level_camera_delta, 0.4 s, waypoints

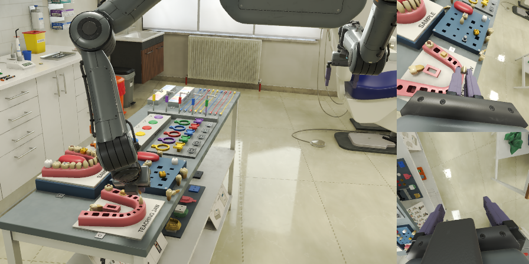R 576 385 1543, 0 100 0, 97 0 -24, 94. L -161 586 1034, 6 71 70, 100 -7 -2, 13. Base. Camera 690, 1 37 93, 100 -3 0

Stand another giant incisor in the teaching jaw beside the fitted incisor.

R500500500 L502510494501508508497
